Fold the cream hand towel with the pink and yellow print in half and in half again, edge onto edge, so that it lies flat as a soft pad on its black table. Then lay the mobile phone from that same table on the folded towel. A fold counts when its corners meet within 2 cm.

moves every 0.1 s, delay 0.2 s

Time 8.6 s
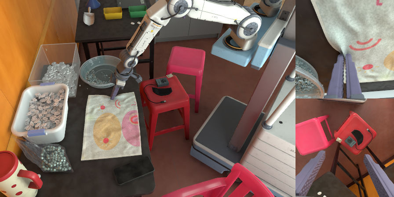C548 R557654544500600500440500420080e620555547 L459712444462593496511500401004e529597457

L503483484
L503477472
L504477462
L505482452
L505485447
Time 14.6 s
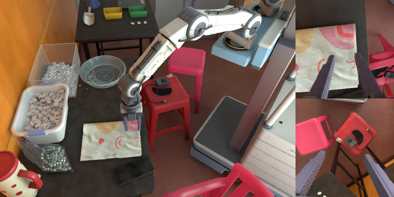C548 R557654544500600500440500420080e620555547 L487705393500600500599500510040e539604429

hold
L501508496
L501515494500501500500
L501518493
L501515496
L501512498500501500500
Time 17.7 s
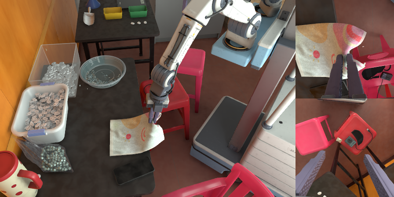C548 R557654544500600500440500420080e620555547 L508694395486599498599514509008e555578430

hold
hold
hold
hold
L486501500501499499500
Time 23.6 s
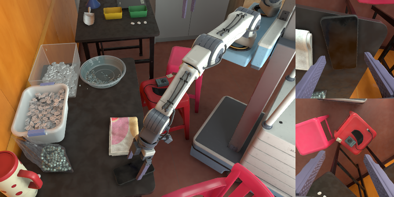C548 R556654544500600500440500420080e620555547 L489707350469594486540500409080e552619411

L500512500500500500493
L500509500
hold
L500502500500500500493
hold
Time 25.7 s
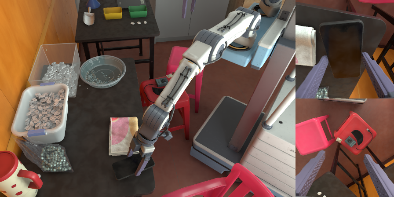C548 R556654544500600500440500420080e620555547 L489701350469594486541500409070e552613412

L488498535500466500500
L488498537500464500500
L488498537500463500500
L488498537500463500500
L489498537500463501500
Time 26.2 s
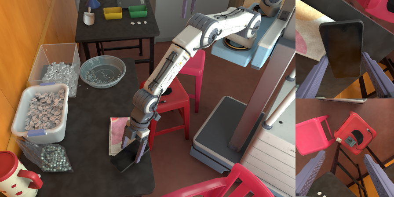C548 R556654544500600500440500420080e620555547 L485701364479594474577499436070e544602424

L489499538500463501500
L489499538500463501500
L489502537500465500500
L490506534500468500500
L493514524500477500500
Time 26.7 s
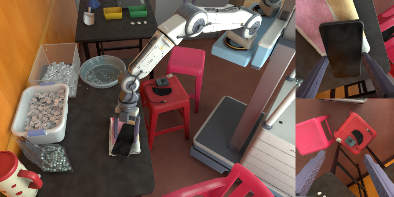C548 R556654544500600500440500420080e620555547 L480700380495594466599500485070e536603435

L497520513500487500500
L499521504
L500517501
L500511501
hold
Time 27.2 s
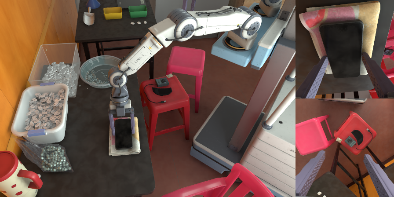C548 R556654544500600500440500420080e620555547 L477707388504594466599500511070e532612438

hold
hold
L500500500500500500510
hold
L500499500
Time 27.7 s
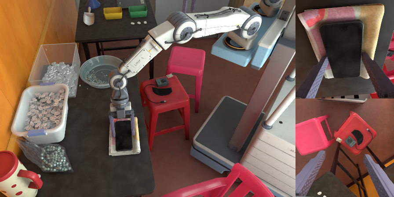C548 R557654544500600500440500420080e620555547 L477709388504594466599500511071e532612438

L500496500
L500486500
L501476500
L504468501
L510466501
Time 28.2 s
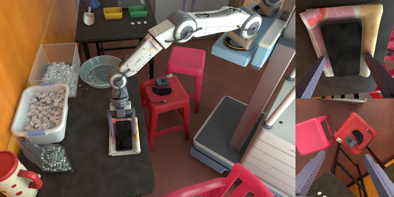C548 R556654544500600500440500420080e620555547 L477705388504594466599500511080e532609438

L522466502
L533467503
L543468505
L548469505
L550471506
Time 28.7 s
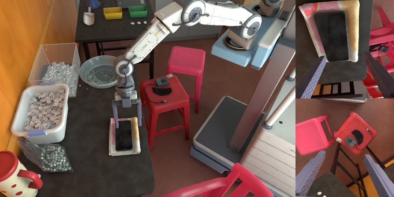C548 R557654544500600500440500420080e620555547 L487691389504594466599500511080e539590440

L548473506
L539479505
L527484503
L515491502
hold
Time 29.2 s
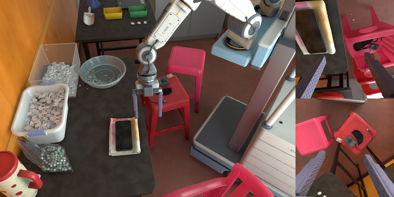C548 R557654544500600500440500420080e620555547 L505680391503594466599500511080e551573442

hold
hold
hold
hold
hold
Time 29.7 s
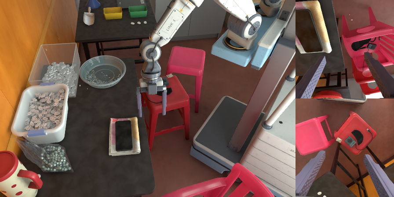C548 R557654544500600500440500420080e620555547 L507679391504594466599500511080e552572443

hold
hold
hold
hold
hold
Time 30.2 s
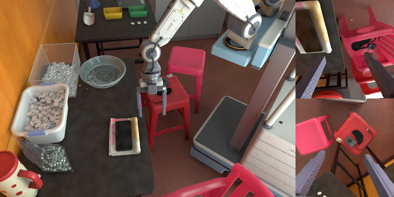C548 R557654544500600500440500420080e620555547 L507679391504594466599500511080e552572443

done
